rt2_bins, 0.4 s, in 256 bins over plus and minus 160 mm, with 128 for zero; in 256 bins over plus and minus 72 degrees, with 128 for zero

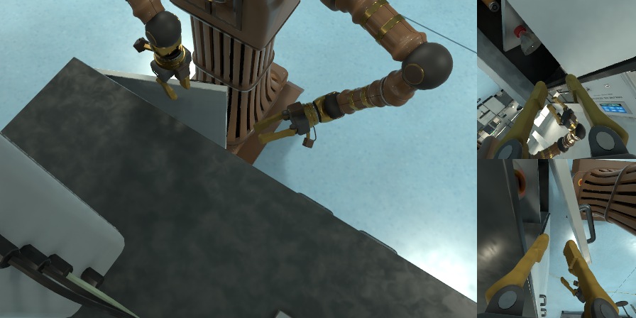R 384 67 405, 1 5 -100, -98 20 0, 28. L 324 289 302, 77 -61 -17, 62 66 43, 34. Camera 769 454 1271, -33 -17 -93, -54 84 4

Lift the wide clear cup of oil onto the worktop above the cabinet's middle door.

0 138 131 130 123 121 140 183 128 128 128 128 128 128 169
